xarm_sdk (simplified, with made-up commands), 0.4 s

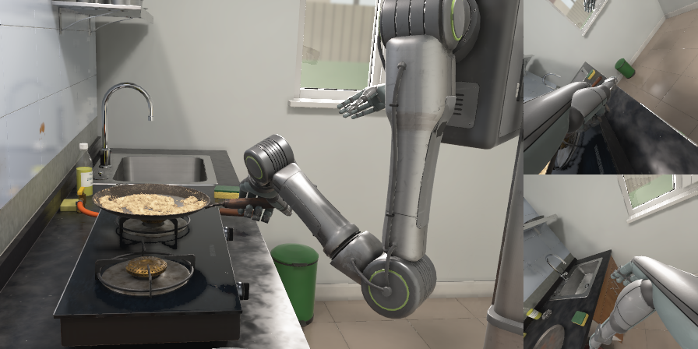R 615 -565 344, 63 57 -53, 64 -77 -8, 114, tips 18 -13 147, 25 124 148, 5 125 149, -15 125 145, -33 123 122. L 427 178 129, 23 3 -97, -50 86 -9, 0, tips 73 -116 94, 27 -63 92, 6 -56 83, -14 -53 84, -32 -64 102. Camera -245 1108 550, 57 -79 -24, -80 -59 5
right.set_servo_cartesian([614.6, -565.0, 343.5, -171.9, -57.7, 32.8])
right.set_gripper_position(850)
right.move_thumb(17.8, -12.6, 147.0)
right.move_index(25.1, 124.1, 148.4)
right.move_middle(4.7, 124.6, 149.1)
right.move_ring(-14.9, 125.1, 144.7)
right.move_little(-33.4, 122.9, 122.4)
left.set_servo_cartesian([427.0, 178.4, 129.3, -174.5, 12.3, -148.9])
left.set_gripper_position(0)
left.move_thumb(72.9, -115.6, 94.0)
left.move_index(26.6, -62.6, 91.5)
left.move_middle(6.4, -55.9, 82.8)
left.move_ring(-14.1, -53.0, 84.4)
left.move_little(-31.5, -64.5, 101.8)

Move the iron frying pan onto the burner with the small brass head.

right.set_servo_cartesian([613.4, -564.3, 344.4, -172.2, -57.8, 33.0])
left.set_servo_cartesian([475.6, 142.9, 129.5, -174.3, 16.5, -157.2])
left.move_thumb(73.0, -115.5, 94.2)
left.move_index(26.7, -61.5, 89.0)
left.move_middle(6.4, -57.1, 80.0)
left.move_ring(-14.1, -53.0, 83.1)
left.move_little(-34.6, -61.9, 95.1)
